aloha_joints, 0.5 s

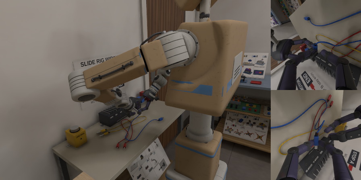R joints 78 24 -124 103 -5 -22 82, 388 -9 94, 31 64 -70, 28 64 71, 6, tips 0 -11 145, 0 12 146. L joints 70 37 -112 107 -7 -10 40, 371 35 117, 24 -75 -61, 26 66 -71, 28, tips 0 23 146, 0 -22 147. Torso joints 624. Base. Camera -204 730 550, 60 -73 -32, -78 -62 -6
[1.222, 0.648, -1.961, 1.861, -0.130, -0.180, 0.695, 0.22, 0.000, 0.023, 0.146, 0.000, -0.022, 0.147, 1.356, 0.413, -2.157, 1.794, -0.090, -0.382, 1.434, 0.05, 0.000, -0.011, 0.145, 0.000, 0.012, 0.146, 0.624, 0.000, 0.000, 0.000]

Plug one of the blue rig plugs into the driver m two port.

[1.169, 0.538, -1.945, 1.742, -0.116, -0.179, 0.691, 0.13, 0.000, 0.018, 0.146, 0.000, -0.016, 0.147, 1.356, 0.413, -2.156, 1.794, -0.090, -0.382, 1.434, 0.00, 0.000, 0.011, 0.134, 0.000, -0.023, 0.125, 0.624, 0.000, 0.000, 0.000]
